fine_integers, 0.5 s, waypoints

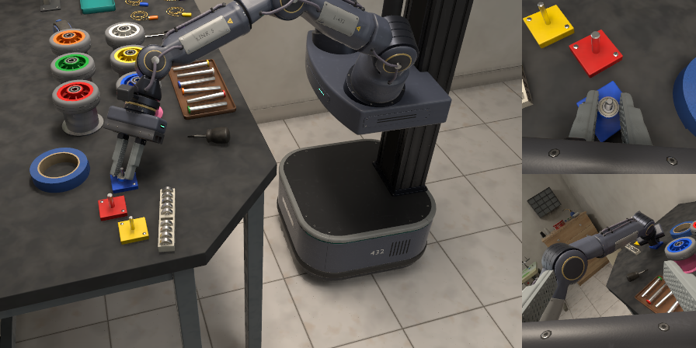R 394 -41 301, 39 92 -7, 82 -38 -42, 110. L 732 453 30, 40 58 -70, 82 -57 0, 21. Camera 675 1348 772, -18 -73 -66, -97 24 1
39362,-4121,30125,-16582,-6360,-11453,11000,73232,45348,2993,-23133,-12086,-9630,2106

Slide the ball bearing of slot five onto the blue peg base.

39367,-4117,30125,-16576,-6366,-11462,11000,73243,45376,2475,-23210,-12102,-9528,3607
